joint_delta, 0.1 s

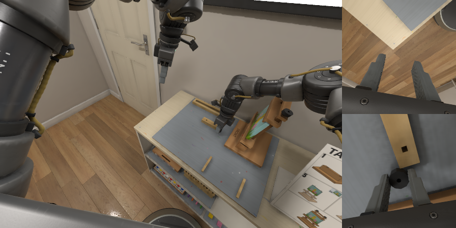R joints 97 14 -127 78 -57 14 -78, 597 -186 799, 0 0 -100, 80 -59 0, 29. L joints 133 -8 -140 69 -69 57 -115, 582 113 1106, -4 19 -98, -100 -4 3, 43. Torso joints 685. Camera 130 12 1381, 68 11 -73, 15 -99 0

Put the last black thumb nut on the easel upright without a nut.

R545492511523474527483471 L500501500501500499500500
